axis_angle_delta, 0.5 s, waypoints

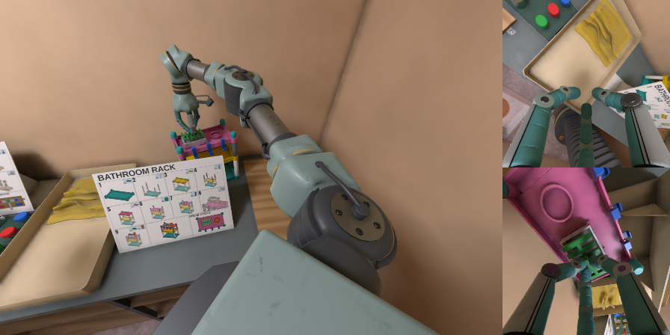R 623 -448 293, 1 3 -100, -6 100 3, 3, tips 0 -8 146, 12 6 147, -6 3 146. L 722 172 312, 28 -37 -89, 44 -77 46, 21, tips 0 19 146, 16 -9 147, -16 -9 147. Base. Head -56 43. Camera 75 -69 674, 41 -60 -69, -83 -56 0

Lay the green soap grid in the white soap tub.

right position: 0.0 -0.1 -0.2; rotation: 0.45 -0.89 0.02 1.0; gripper: 0.0; thumb: 0.0 0.8 -0.4; index: -1.2 -0.9 -0.7; middle: 1.2 -0.3 -0.6
left position: 0.0 0.0 0.0; gripper: 2.2; thumb: 0.0 0.0 0.0; index: 0.0 0.0 0.0; middle: 0.0 0.0 0.0
base: 0.0 0.0 0.0
